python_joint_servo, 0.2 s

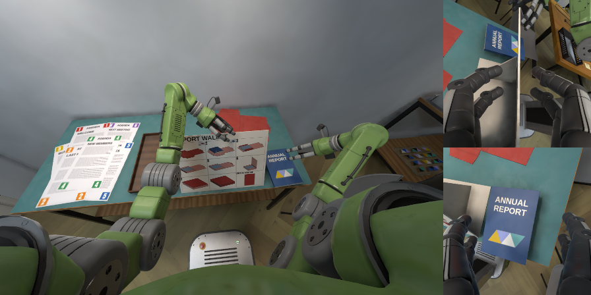R joints 47 -14 73 58 92 -148 104, 453 -415 158, 36 33 -87, 28 -93 -24, 126, tips 18 -74 147, 18 74 147, -18 74 147, -18 -74 147. L joints -9 20 49 47 128 -156 119, 511 -73 260, -33 -74 -58, -87 -1 50, 41, tips 18 28 147, 18 -29 147, -18 -29 147, -18 29 147. Torso joints 687. Base. Head -5 55. Camera 105 -8 743, 57 -5 -82, -9 -100 0
right.servo_j([0.815, -0.248, 1.274, 1.013, 1.605, -2.585, 1.811])
right.gripper.move(0.126)
right.move_thumb(0.018, -0.074, 0.147)
right.move_index(0.018, 0.074, 0.147)
right.move_middle(-0.018, 0.074, 0.147)
right.move_ring(-0.018, -0.074, 0.147)
left.servo_j([-0.159, 0.347, 0.848, 0.829, 2.239, -2.727, 2.079])
left.gripper.move(0.041)
left.move_thumb(0.018, 0.028, 0.147)
left.move_index(0.018, -0.029, 0.147)
left.move_middle(-0.018, -0.029, 0.147)
left.move_ring(-0.018, 0.029, 0.147)
torso.move(0.687)
base.move(0.000, 0.000, 0.000)
head.move(-0.088, 0.959)

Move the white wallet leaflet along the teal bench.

right.servo_j([0.815, -0.246, 1.271, 1.013, 1.603, -2.582, 1.810])
left.servo_j([-0.161, 0.304, 0.845, 0.860, 2.221, -2.713, 2.053])
left.gripper.move(0.027)
left.move_thumb(0.018, 0.019, 0.145)
left.move_index(0.018, -0.017, 0.144)
left.move_middle(-0.018, -0.017, 0.144)
left.move_ring(-0.018, 0.017, 0.144)
head.move(-0.090, 0.959)
